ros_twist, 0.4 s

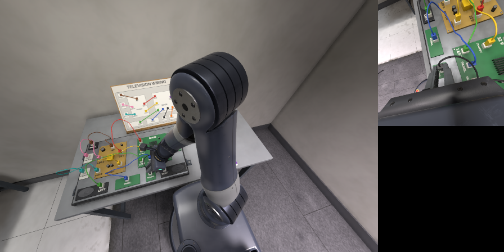R 285 265 113, -1 60 -80, 100 0 -1, 15. Base. Head -15 51. Camera 15 135 722, 61 -16 -78, -26 -97 0

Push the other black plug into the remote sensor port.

twist: {linear: {x: 0.001, y: -0.001, z: -0.016}, angular: {x: 0.00, y: 0.00, z: 0.00}}
gripper: {position: 0.000}
cmd_vel: {linear: {x: 0.000, y: 0.000}, angular: {z: 0.000}}
head: {pan: 0.00, tilt: 0.00}
